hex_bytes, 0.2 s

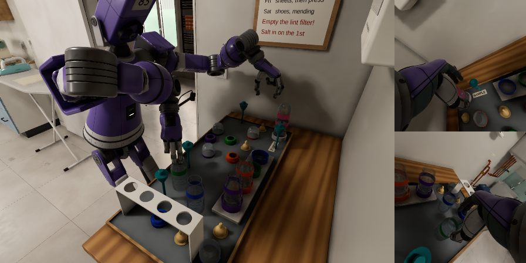R -77 434 558, 0 100 0, 9 0 -100, 60, tips 15 9 124, 24 84 125, 6 84 125, -10 40 66. L 280 333 819, 0 100 0, -92 1 39, 54, tips 15 -12 124, 24 -81 126, 6 -81 126, -10 -40 66. Base. Camera 1477, -1 53 85, 100 2 0

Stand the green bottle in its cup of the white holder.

8008018078008008005FB8008008008008008008008008008008008007F5803801800800800709800800800800800800800800800800800800800800800
